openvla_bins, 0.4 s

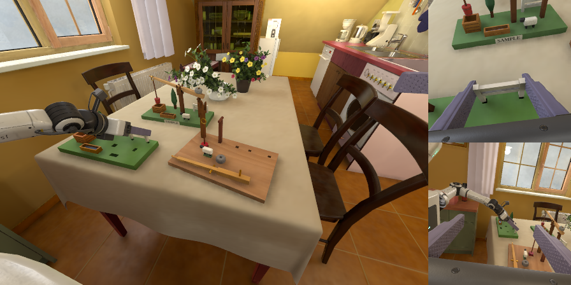R 225 -39 155, -92 -17 35, 38 -55 74, 128. L -303 -46 645, 22 5 97, 96 17 -23, 83. Base. Camera 418, 0 -80 -60

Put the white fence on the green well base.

128 128 128 128 128 128 255 129 130 130 128 128 128 145 128 128 128
